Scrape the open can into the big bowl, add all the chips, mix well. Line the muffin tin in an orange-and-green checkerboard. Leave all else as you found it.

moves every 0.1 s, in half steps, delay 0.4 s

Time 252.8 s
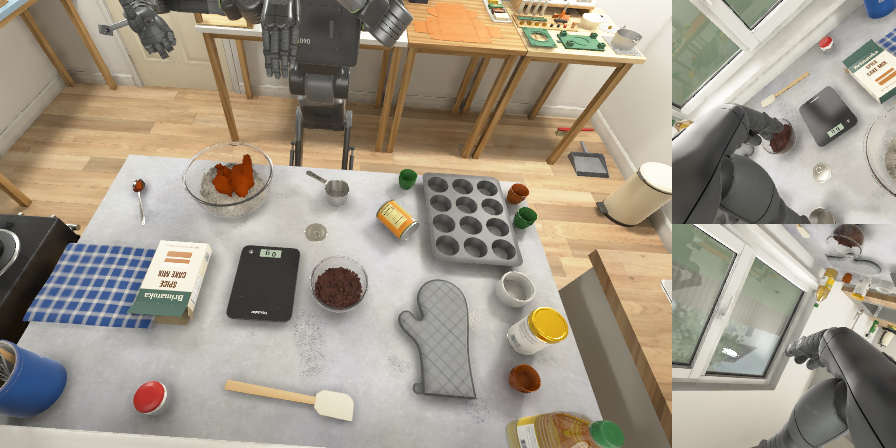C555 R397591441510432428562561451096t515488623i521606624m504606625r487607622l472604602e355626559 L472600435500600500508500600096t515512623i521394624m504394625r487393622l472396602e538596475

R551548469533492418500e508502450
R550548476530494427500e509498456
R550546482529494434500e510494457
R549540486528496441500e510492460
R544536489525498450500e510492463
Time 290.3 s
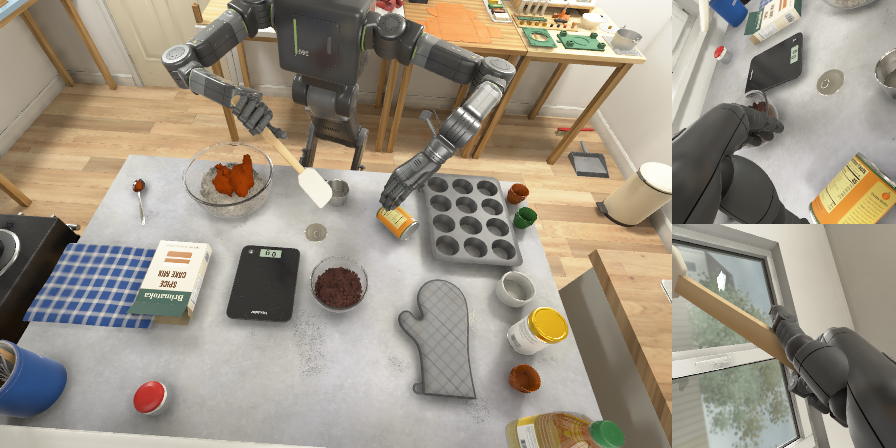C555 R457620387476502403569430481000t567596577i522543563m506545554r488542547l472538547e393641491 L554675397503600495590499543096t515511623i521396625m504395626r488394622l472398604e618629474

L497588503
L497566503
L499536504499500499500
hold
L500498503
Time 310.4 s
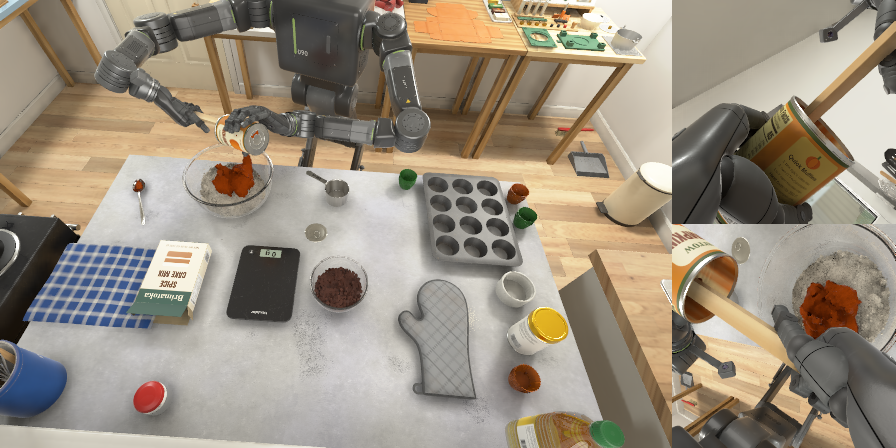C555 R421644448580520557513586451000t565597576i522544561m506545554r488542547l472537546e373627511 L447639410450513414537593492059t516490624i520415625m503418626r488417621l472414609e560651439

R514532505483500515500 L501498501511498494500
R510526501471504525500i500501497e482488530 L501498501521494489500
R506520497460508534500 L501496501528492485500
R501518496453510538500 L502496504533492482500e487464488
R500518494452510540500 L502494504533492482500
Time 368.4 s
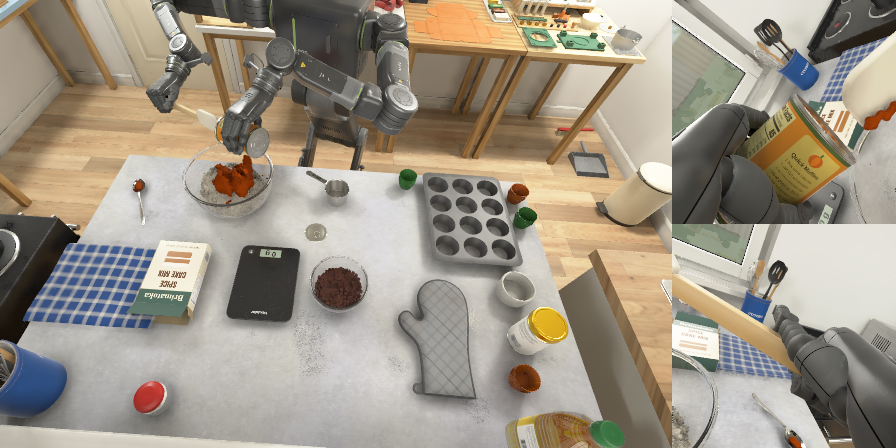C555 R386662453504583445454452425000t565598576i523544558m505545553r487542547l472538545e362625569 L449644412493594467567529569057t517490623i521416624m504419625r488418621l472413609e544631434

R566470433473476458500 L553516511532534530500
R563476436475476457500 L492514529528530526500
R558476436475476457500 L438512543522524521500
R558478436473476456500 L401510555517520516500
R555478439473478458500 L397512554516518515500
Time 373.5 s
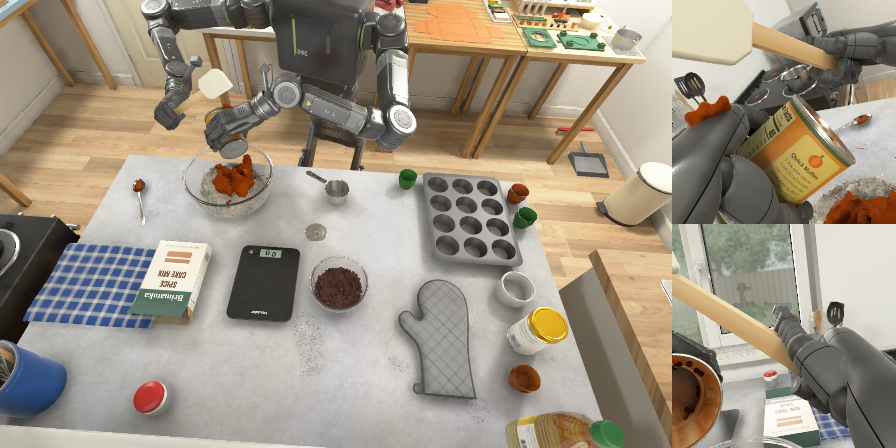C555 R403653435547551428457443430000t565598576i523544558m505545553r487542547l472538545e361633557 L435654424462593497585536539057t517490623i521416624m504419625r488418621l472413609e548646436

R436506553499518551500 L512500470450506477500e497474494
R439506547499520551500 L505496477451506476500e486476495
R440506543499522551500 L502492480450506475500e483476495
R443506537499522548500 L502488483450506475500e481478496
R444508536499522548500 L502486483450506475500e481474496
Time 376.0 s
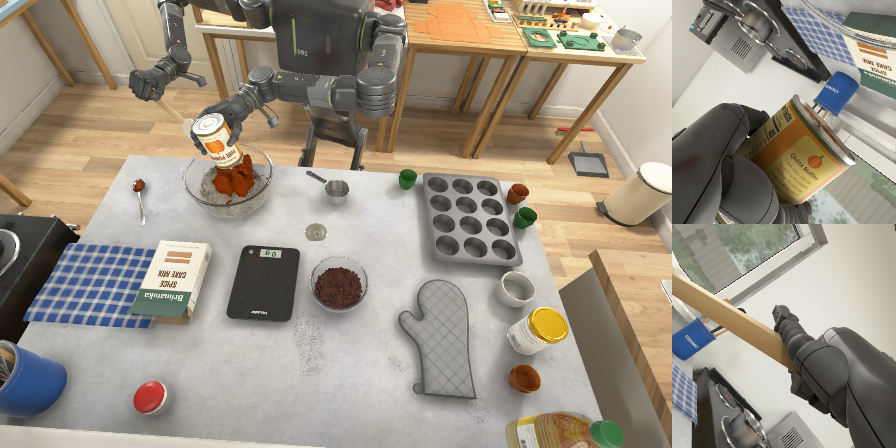C555 R363658462457555428505422438000t565598576i523544558m505545553r487542547l472538545e366624584 L434641407498496400594465499057t517490623i521416624m504419625r487418622l472414609e531620435

L532506492543484536500
L532504492545484537500e531522496
L532504492545484534500e534516496
L532504495545486534500
L534508496545486534500
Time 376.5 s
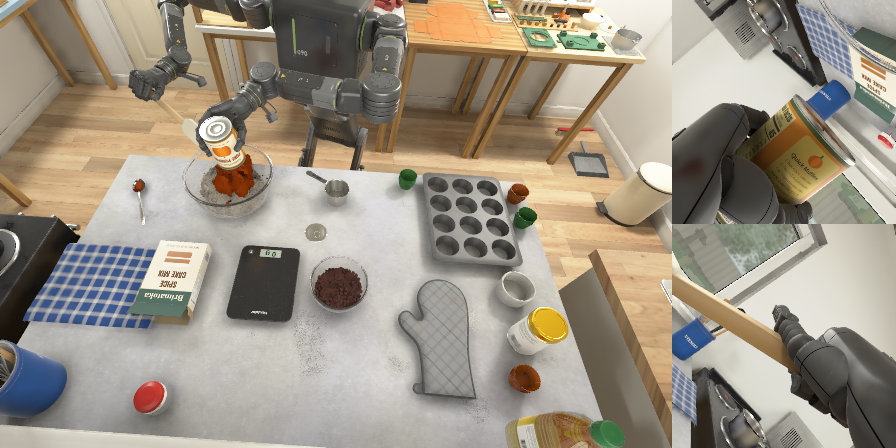C555 R363658462457554428505421438000t565598576i523544558m505545553r487542547l472538545e366624584 L439644405505522403599484502057t517490623i521416624m504419625r487418622l472414609e536625434

L537506499543484536500
L537510502543484536500
L537512505542484534500
L537512507543484536500
L538514509543484536500
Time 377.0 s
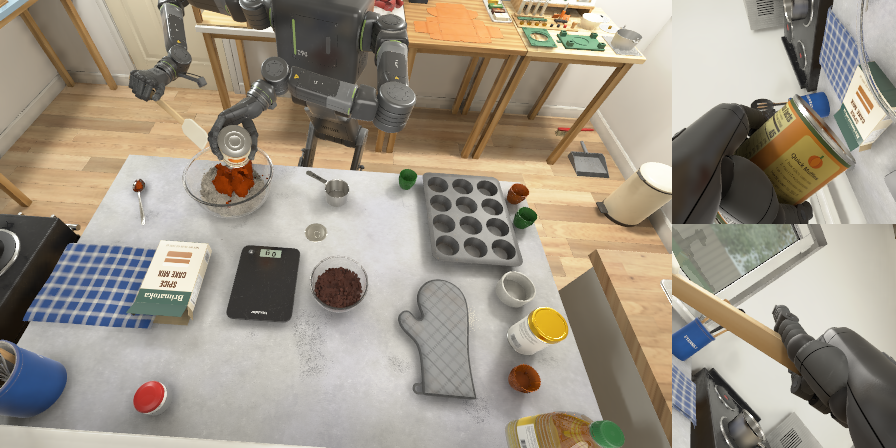C555 R363658462457554428505421438000t565598576i523544558m505545553r487542547l472538545e366624584 L447647405505559419598511514057t517490623i521416624m504419625r487418622l472414609e545631433

L540514510543484536500
L546516510539484537500e560532515
L550518508537482540500e566538521
L557522507532480542500
L562526504530476544500
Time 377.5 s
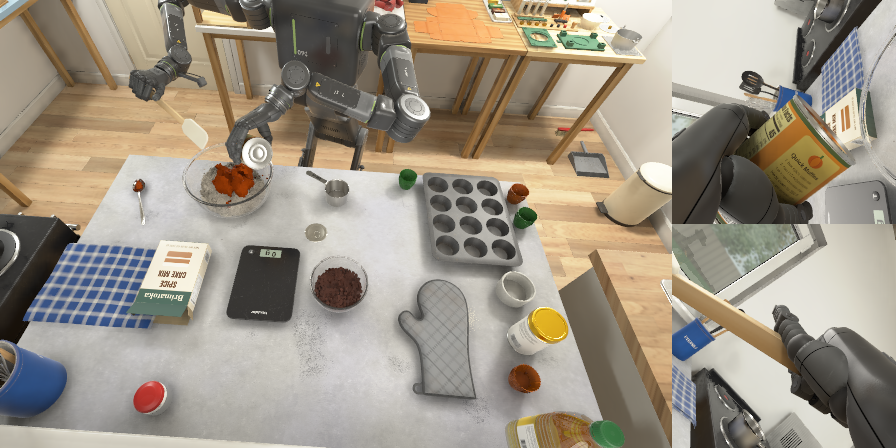C555 R363658462457554428505421438000t565598576i523544558m505545553r487542547l472538545e366624584 L455652407492584447589531535057t517490623i521416624m504419625r487418622l472414609e556640435

L567526502523474546500
L571526501517470546500
L572528499513468545500
L575528496508466546500
L576530495506466547500
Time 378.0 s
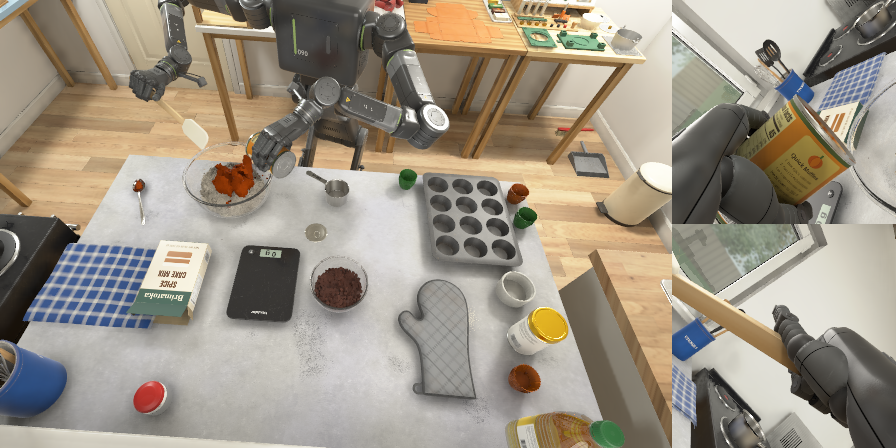C555 R363658462457554428505421438000t565598576i523544558m505545553r487542547l472538545e366624584 L468658409467588467565547560057t517490623i521416624m504419625r487418622l472414609e575652443

L576528495504464545500
L575530496506464544500e548550583
L572530496504464545500e536550584
L572532494506464547500
L572532494506464547500
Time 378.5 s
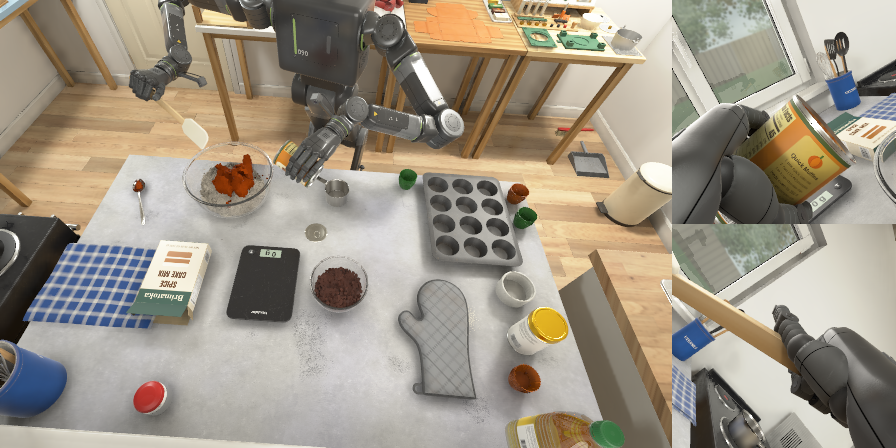C555 R363658462457554427505421438000t565598576i523544558m505545553r487542547l472538545e366624584 L485664408445573460524559577057t517490623i521416624m504419625r487418622l472414609e592666461

L572530494504464545500
L572532494504462545500
L572534494506462547500e479560593
L572534494506462547500e471554589
L569532494506462547500
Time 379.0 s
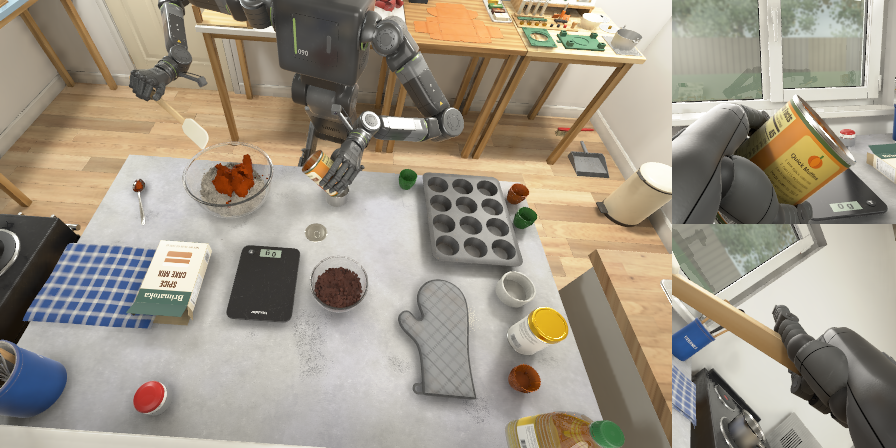C555 R363658462457554427505421438000t565598576i523544558m505545553r487542547l472538545e366624584 L502671406435552445477556579057t517490623i521416624m504419625r487418622l472414609e599679483

L569532494506462547500
L569532494506464547500
L569530494504464545500e449536562
L569530494506462544500e446530551
L565534492506464544500e446526543
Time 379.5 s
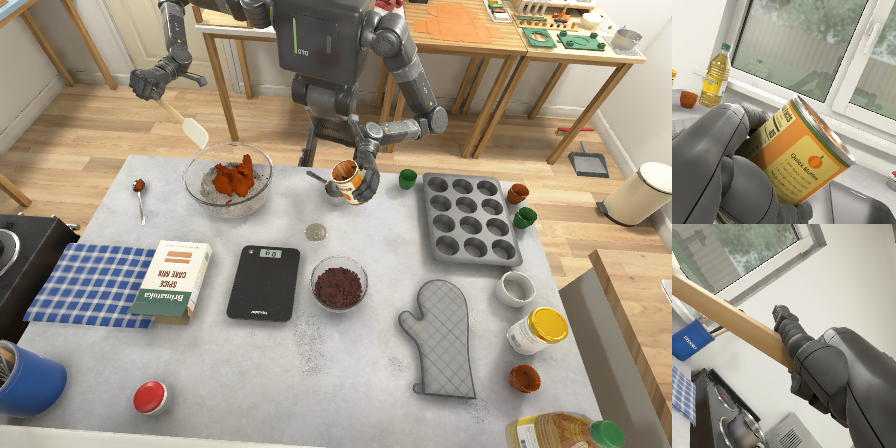C555 R363658463457554427505421439000t565598576i523544558m505545553r487542547l472538545e366624584 L520678405439529426435535567057t517490623i521416624m504419625r487418622l472414609e591693505

L541550495504478528500e457520537
L518568495e471512531
L503574497501498501500e479508525
L500568497e470508524
L500554497e464510524
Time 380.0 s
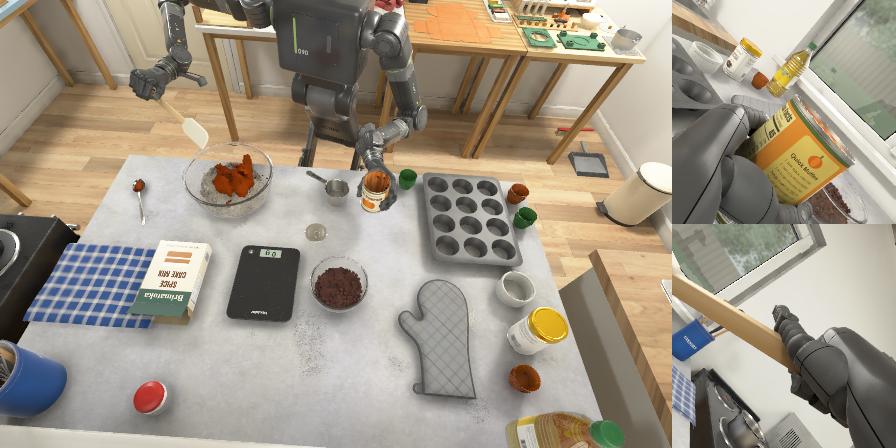C555 R363658463457554427505421439000t565598576i523544558m505545553r487542547l472538545e366624584 L536686403454513412412505547057t517490623i521416624m504419625r487418622l472414609e580699518

L501538499e467510521
L501518499
hold
L501500499
hold
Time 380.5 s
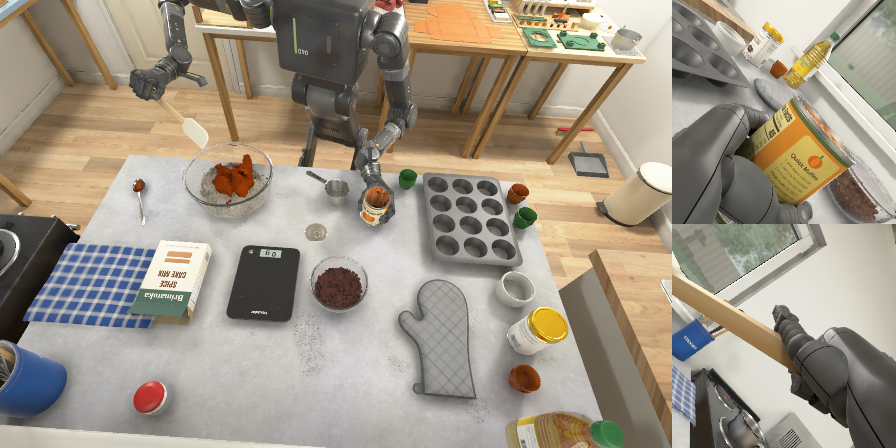C555 R363658463457554427505421439000t565598576i523544558m505545553r487542547l472538545e366624584 L536701403455513412411505546057t517490623i521416624m504419625r487418622l472414609e572702524

hold
hold
hold
L500502494
hold
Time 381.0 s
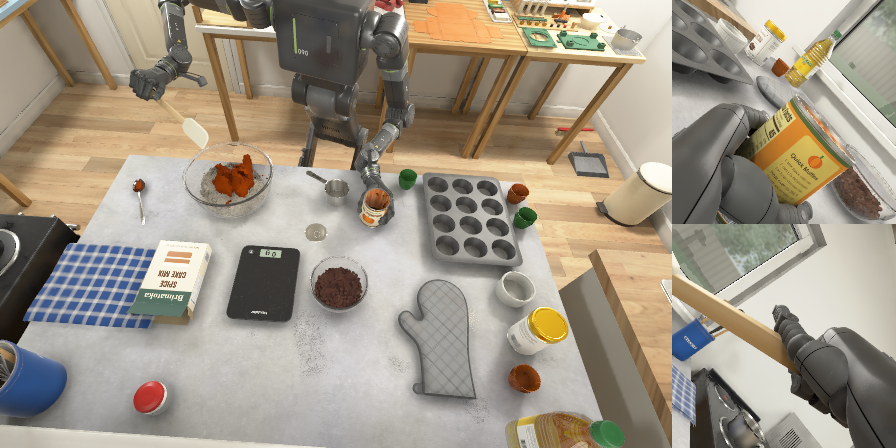C555 R363658463457554427505421439000t565598576i523544558m505545553r487542547l472538545e366624584 L536701403455513412411505546057t517490623i521416624m504419625r487418622l472414609e572702524

hold
hold
hold
hold
hold
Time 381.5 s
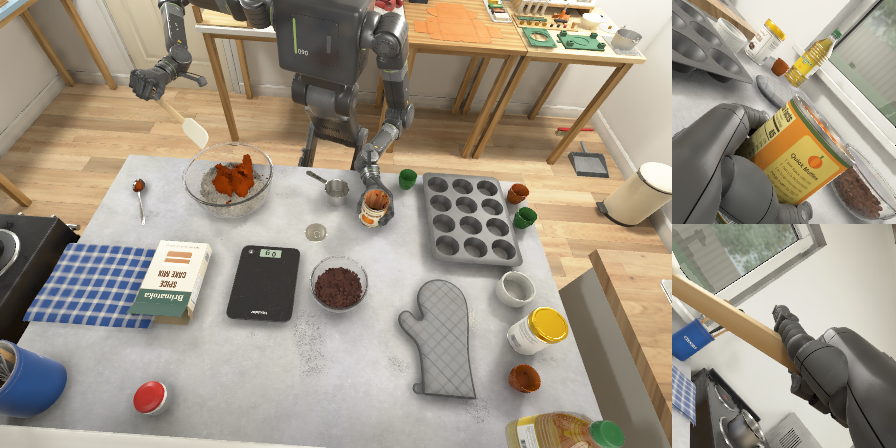C555 R363658463457554427505421439000t565598576i523544558m505545553r487542547l472538545e366624584 L536702402455514412411505546057t517490623i521416624m504419625r487418622l472414609e571702524

hold
hold
L503500497
hold
hold
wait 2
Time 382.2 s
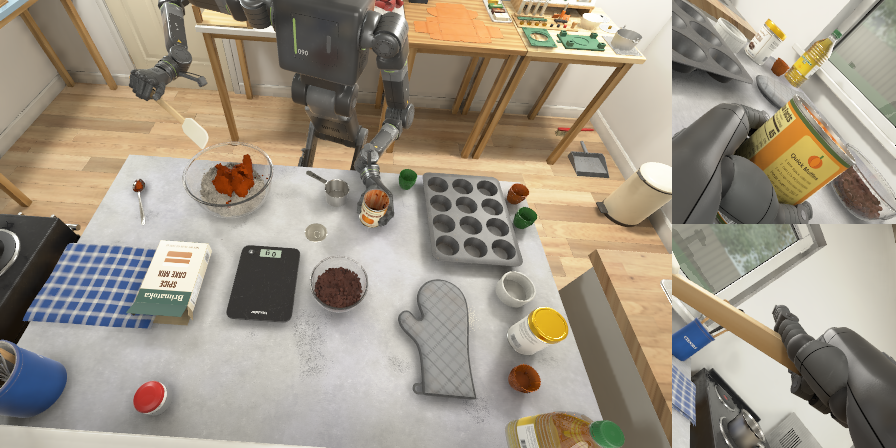C555 R363658463457554427505421439000t565598576i523544558m505545553r487542547l472538545e366624584 L536702403455514412411505546057t517490623i521416624m504419625r487418622l472414609e571702524

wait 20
Lt501461491i500521498l500503501
Lt500471497i500516501m500505499r501500500l500499500
Lt499495503i500500503m500492501r500491500l500491498
Lt499512502i500486501m500485501r500486501l499488496
Lt499517500m500484500r500485499l500491497
Lt500517498i500491499m500486499r500488499l500493497
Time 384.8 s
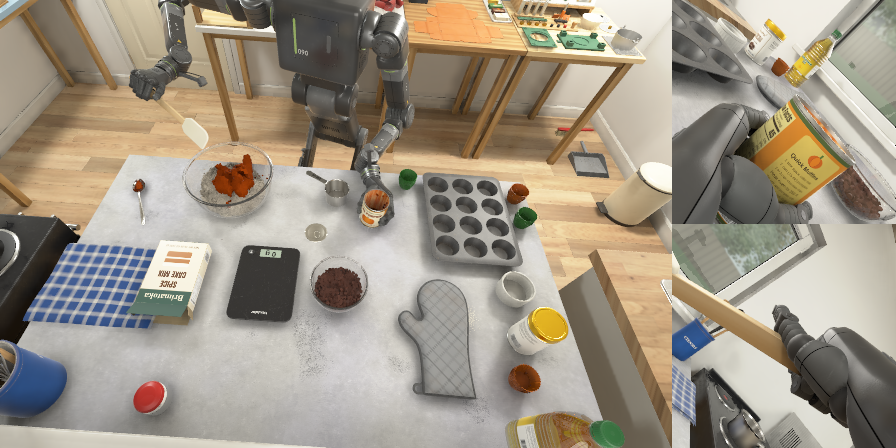C555 R363658463457554427505421439000t565598576i523544558m505545553r487542547l472538545e366624584 L536702402455514412411505546058t517490624i521415625m504419625r487418622l472414609e571702524

Lt500511498i500494499m500493499
Lt500502499i500497499r500497500
Li500501500
Lt500497501
hold
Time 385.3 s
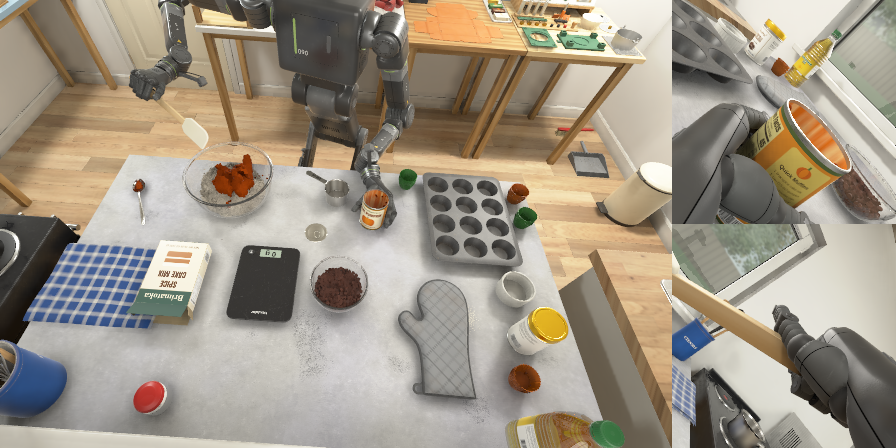C555 R363658463457554427505421439000t565598576i523544558m505545553r487542547l472538545e366624584 L536702402455514412411505546096t515510624i521398625m504399626r487399621l472399604e571702524

L500500500
L500500503
L500500506
L500500506
L502500504
L502500504
hold
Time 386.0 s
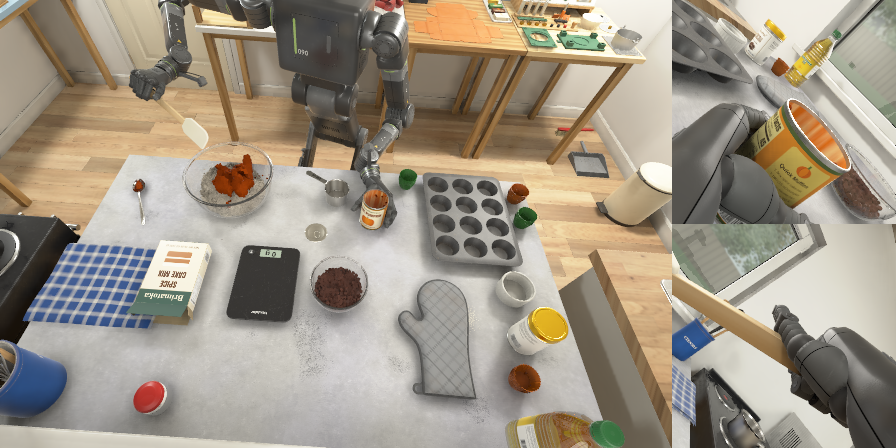C555 R363658463457554427505421439000t565598576i523544558m505545553r487542547l472538545e366624584 L536702403455514412411505546094t515508624i521399625m504398626r487398622l472399604e571702525

hold
hold
hold
R502468486513506512500 L500476506
R508436474525512523500 L500450517
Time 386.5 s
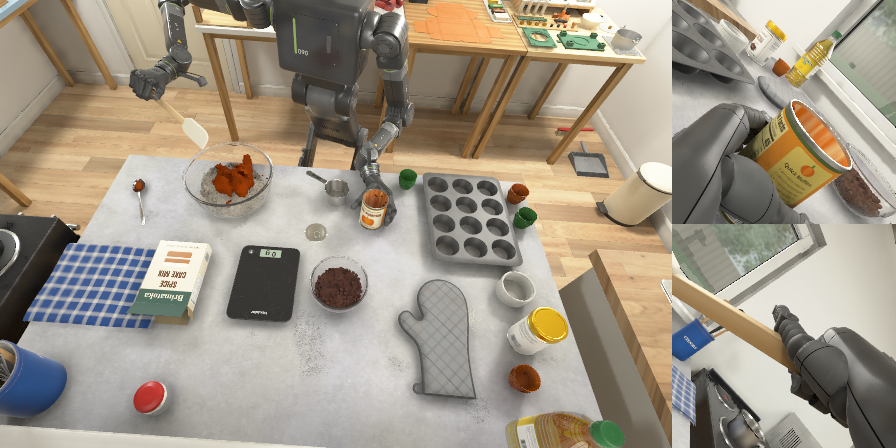C555 R363658463457554427505421439000t565598576i523544558m505545553r487542547l472538545e366624584 L536702405455514412411505546094t515508624i521399625m504398626r487398622l472399604e571702526

R515412467532512533500 L501420523e520492502
R516414471534512534500 L502406518e527492489
R515416470535514536500 L504392501503502494500e534492458
R515424467538514536500 L509392481509502484500e543488422
R513434466539514537500 L517420450519506471500e555478387
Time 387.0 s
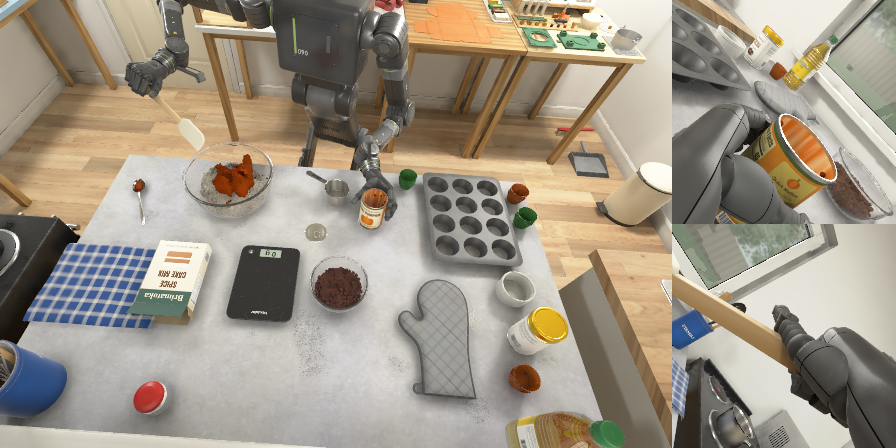C555 R363648459446556438511431428000t565598576i523544558m505545553r487542547l472538545e365624581 L536693407455514412411505546094t515508624i521399625m504398626r487398622l472399604e573701527

R513442466538514536500 L522460422527508460500e560464370
R513454466538514536500 L525488403531510452500e557452367
R515464467538514536500 L524498402533510451500e544444371
R512476470536516537500 L514502406533510451500e525444380
R510480471536516537500 L500500412533508451500e502446384
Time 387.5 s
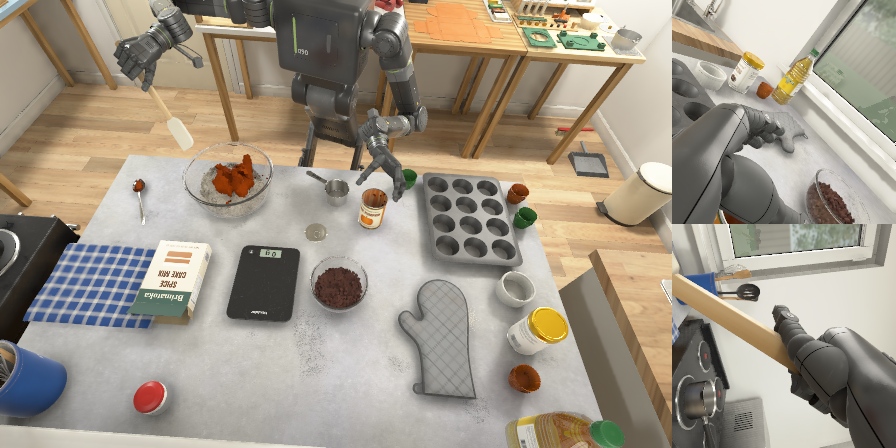C555 R365630453423552462518461410000t565598576i523544558m505545553r487542547l472538545e361625561 L538673401456531416414514550094t515508624i521399625m504398626r488398622l472399604e584697507

R508484471535516536500 L481500419531508450500e478452386
R509486470535514536500 L462500423531508450500e456458390
R508490480525510526500 L439502431533510451500
R504492493513504512500 L419500440533510451500
L399500449531510452500
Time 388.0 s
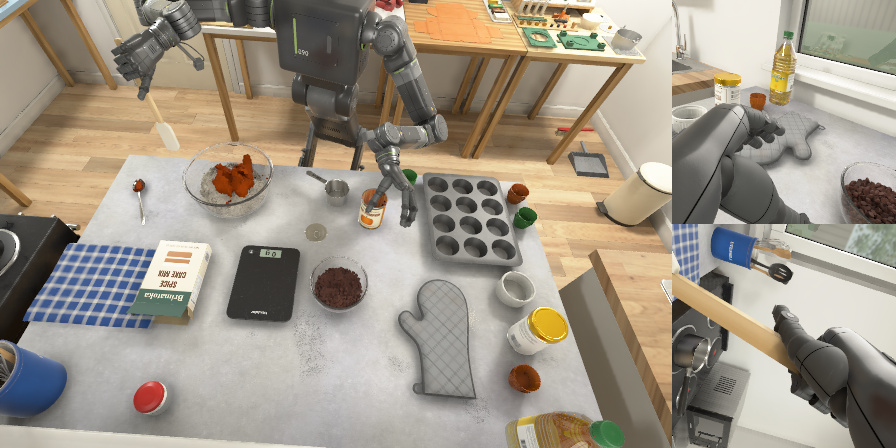C555 R367623446407534487512497401000t565598576i523544558m505545553r487542547l472538545e362622536 L540675378471568432429533562094t515508624i521399625m504398626r488398622l472399604e588684477

L390500454530510451500
L381502454531510452500
L384504454531510452500
L417500466522506465500
L461498486509504481500
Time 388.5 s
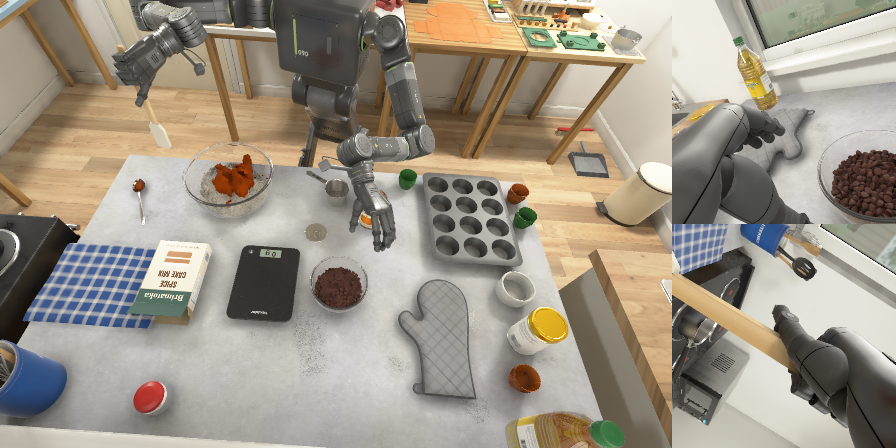C555 R368622444403524495508511401000t565598576i523544558m505545553r487542547l472538545e365620528 L521677364501589455450539577094t515508624i521399625m504398626r488398622l472399604e565674452

hold
hold
L507498501
R503498500
hold
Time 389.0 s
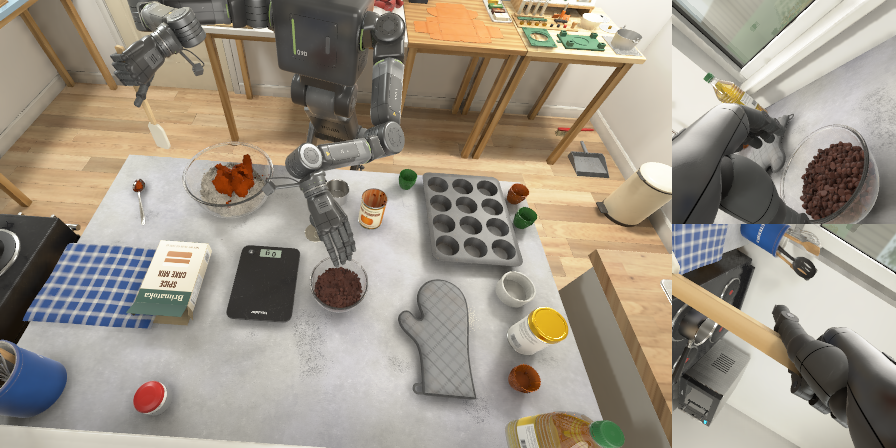C555 R367622444403524495508510401000t565598576i523544558m505545553r487542547l472538545e365620529 L504678358523592469464537586094t515508624i521399625m504398626r488398622l472399604e544664444

R499502499 L499498501
hold
L502496504
hold
hold
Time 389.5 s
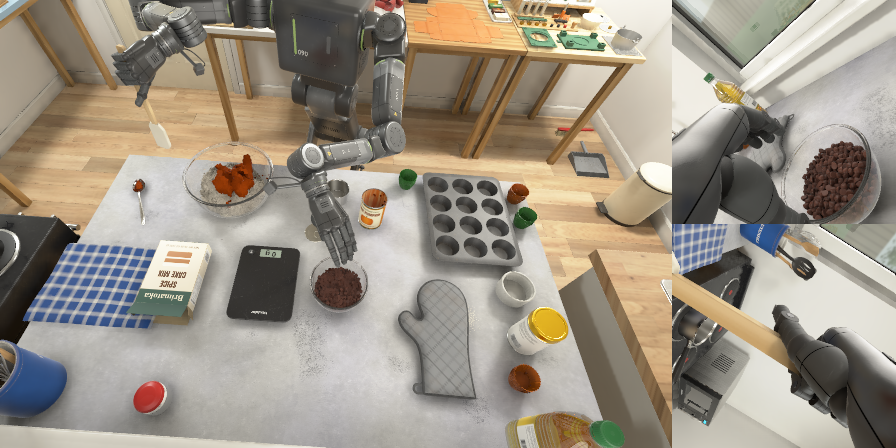C555 R368622444403524495508510401000t565598576i523544558m505545553r487542547l472538545e365620528 L505678358522592469464537585094t515508624i521399625m504398626r488398622l472399604e544664444

hold
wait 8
L503504503t500498500i500503500m500501500r500502500l500502501
L502512504t500492500i500509500m500507500r500508500l500506503
L502516504t500488500i500512500m500511500r500512500l500509504
L502516504t500489500i500512500m500511500r500512500l501509504
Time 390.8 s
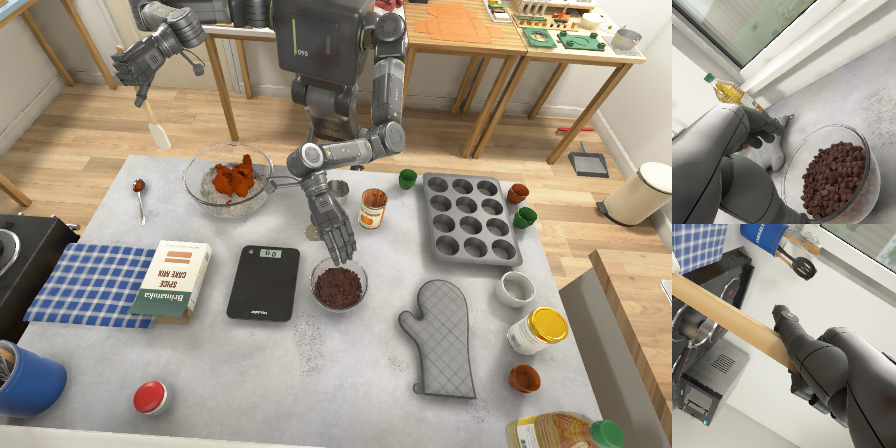C555 R367622444403524495508510401000t565598576i523544558m505545553r487542547l472538545e365620529 L505678358522592469464537585094t515508624i521399625m504398626r488398622l472399604e544665444

L502514504t500489500i500512500m500512500r500512500l501510502
L502514504t500488500i500512500m500512500r500512500l500511501e504500501
L502508504t500489500i500505500m500512500r500510500l500510500
Lt500497500i500504500m500505500r500505500
Lt500498500i500502500m500504500r500503500l499501499
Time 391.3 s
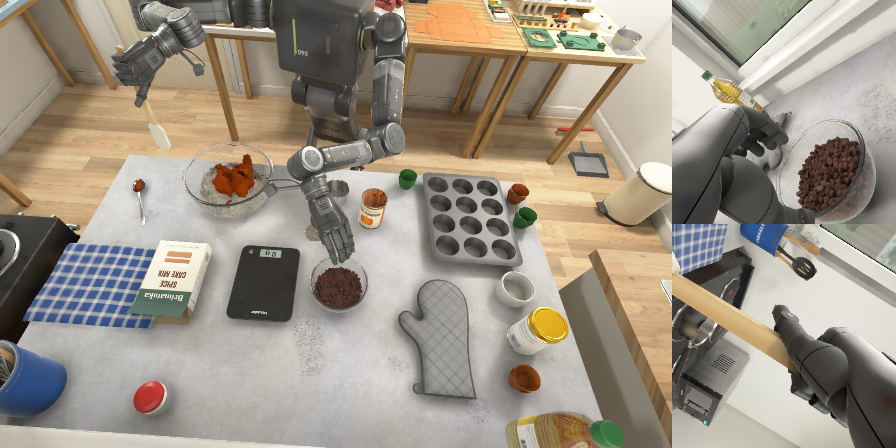C555 R367622444403524495508510401000t565598576i523544558m505545553r487542547l472538545e365620529 L505681358522592469464537585065t515493625i521415625m504412626r488413622l473411609e544666445

Lt500498500i500503500r500501500l499500500
Lt500489498i500506499m500504499
Lt500499500i500501500m500501500
Li500499500m500499500
L503496503
Lm500499500
